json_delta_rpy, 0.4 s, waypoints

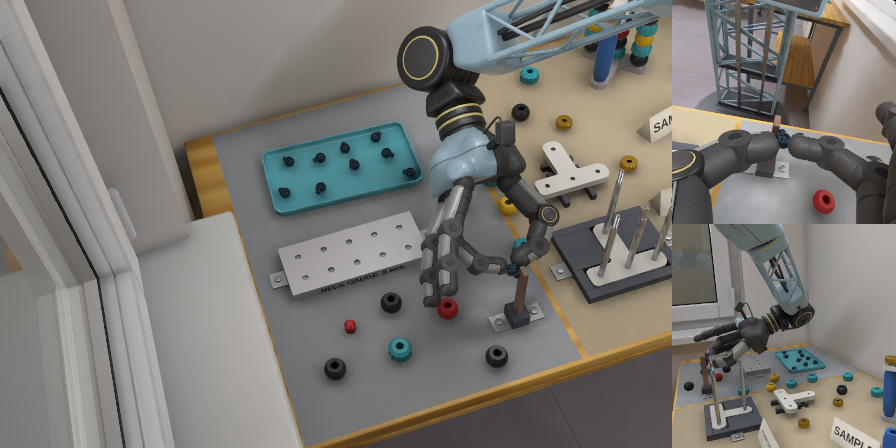R 500 206 875, -91 -7 -40, -14 98 15, 7, tips 0 -17 158, 30 95 176, 0 14 161, -30 95 176. Base. Camera -47 462 1715, 62 -6 -78, -19 -98 -8

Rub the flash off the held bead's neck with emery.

{"arm": {"position": {"x": -1.0, "y": -1.0, "z": -35.7}, "grip": 0.00, "thumb": {"thumb_x": 0.0, "thumb_y": 9.1, "thumb_z": -5.9}, "index": {"index_x": 0.0, "index_y": -0.1, "index_z": 0.1}, "middle": {"middle_x": 0.0, "middle_y": -16.2, "middle_z": -9.3}, "ring": {"ring_x": 0.0, "ring_y": 0.5, "ring_z": -0.1}}, "base": {"forward": -0.1, "left": 0.0, "turn_left": 0.0}}
